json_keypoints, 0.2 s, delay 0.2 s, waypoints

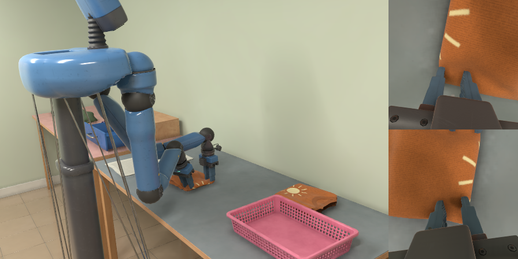R 408 34 27, 35 14 -93, 37 -93 0, 27. L 541 43 24, 2 0 -100, -10 99 0, 28. Base. Camera -479 -1469 759, 51 82 -25, 84 -54 -6
{"right": {"points": [366.3, 17.8, 138.0, 399.4, 56.2, 26.7, 416.7, 12.4, 26.7]}, "left": {"points": [538.1, 43.5, 143.9, 538.4, 67.3, 23.9, 543.3, 19.6, 24.0]}, "base": [0.0, 0.0, 0.000]}

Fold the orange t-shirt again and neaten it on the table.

{"right": {"points": [367.5, 18.7, 135.7, 400.5, 57.1, 24.4, 417.8, 13.4, 24.4]}, "left": {"points": [538.2, 43.6, 141.7, 538.5, 67.4, 21.7, 543.3, 19.6, 21.8]}, "base": [0.6, 0.4, 0.000]}
